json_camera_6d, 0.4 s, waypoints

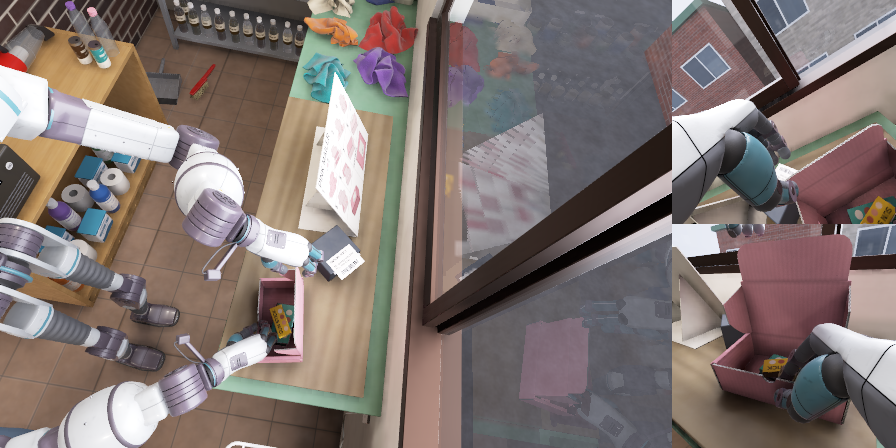R -214 283 1034, 1 -18 98, 99 -10 -3, 0, tips 24 53 150, 30 71 154, 6 70 153. L -96 103 879, 6 43 90, -100 1 7, 34, tips 22 -31 153, 30 -85 155, 5 -86 154. Base. Camera 1949, 11 -43 -90
{"right": {"position": [-0.214, 0.283, 1.034], "rotation": [-0.107, -0.978, -0.179, 0.994, -0.104, -0.030], "gripper": 0.000, "thumb": [0.024, 0.053, 0.150], "index": [0.030, 0.071, 0.154], "middle": [0.006, 0.070, 0.153]}, "left": {"position": [-0.096, 0.103, 0.879], "rotation": [-0.022, 0.901, -0.433, -0.998, 0.008, 0.066], "gripper": 0.034, "thumb": [0.022, -0.031, 0.153], "index": [0.030, -0.085, 0.155], "middle": [0.005, -0.086, 0.154]}, "base": [0.000, 0.000, 0.000]}

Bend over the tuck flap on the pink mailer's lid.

{"right": {"position": [-0.216, 0.284, 1.043], "rotation": [-0.104, -0.979, -0.176, 0.995, -0.102, -0.017], "gripper": 0.000, "thumb": [0.024, 0.067, 0.145], "index": [0.029, 0.058, 0.149], "middle": [0.007, 0.065, 0.151]}, "left": {"position": [-0.095, 0.105, 0.881], "rotation": [-0.022, 0.900, -0.436, -0.998, 0.007, 0.064], "gripper": 0.034, "thumb": [0.022, -0.031, 0.153], "index": [0.030, -0.085, 0.155], "middle": [0.005, -0.086, 0.154]}, "base": [0.000, 0.000, 0.000]}
